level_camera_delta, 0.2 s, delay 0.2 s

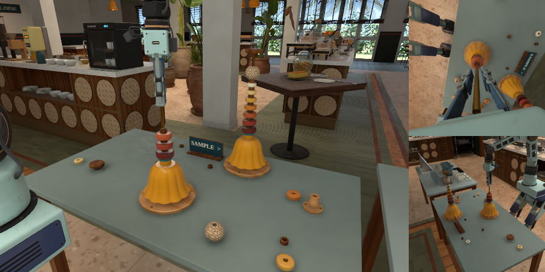R -126 179 737, -1 100 0, -4 0 100, 24. Base. Camera 524, 0 38 93, 100 0 0

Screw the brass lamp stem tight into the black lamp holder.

R499501500500483498476 B500500500
